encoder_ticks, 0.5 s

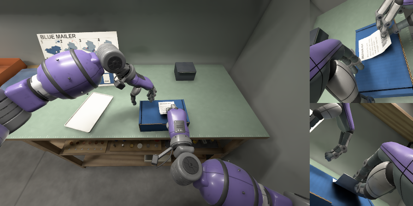R joints 36 35 -64 128 -58 -71 80, 445 -62 111, 75 3 -66, 66 0 75, 0, tips 14 42 123, 23 52 125, 6 53 125, -10 44 56. L joints 91 36 -69 100 75 -70 -8, 501 53 127, -6 13 -99, -41 90 15, 57, tips 15 -11 124, 21 -83 125, 4 -83 125, -13 -84 122. Torso joints 439. Base. Head 0 50. Camera 160 0 518, 64 0 -77, 0 -100 0
2456,2448,1318,3505,1393,1239,2957,0,14,42,123,23,52,125,6,53,125,-10,44,56,3078,2463,1261,3182,2907,1250,1960,57,15,-11,124,21,-83,125,4,-83,125,-13,-84,122,439,0,0,2048,2048,2617

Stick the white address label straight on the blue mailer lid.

2456,2450,1310,3501,1441,1226,2945,0,15,56,118,21,45,122,6,47,122,-10,44,56,3078,2413,1248,3156,2879,1256,1984,57,15,-11,124,21,-83,125,4,-82,125,-13,-84,122,439,0,0,2048,2049,2617
